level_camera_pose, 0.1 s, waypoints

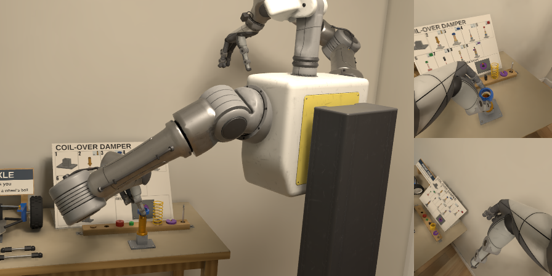R 102 150 1878, 0 100 0, -65 0 76, 104, tips 9 -10 133, 25 112 135, 7 113 135, -11 113 131. L -171 610 1682, 42 90 14, 31 1 -95, 19, tips 15 -27 134, 17 -76 135, 7 -48 70, -11 -46 62. Base. Camera 734, 1 21 98, 100 -6 0
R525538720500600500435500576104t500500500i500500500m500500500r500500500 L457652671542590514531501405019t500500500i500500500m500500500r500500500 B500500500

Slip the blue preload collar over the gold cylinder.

R525538719500600500435500576104 L457653671543589515531501405003t499495499i501506499r500500499 B501500500
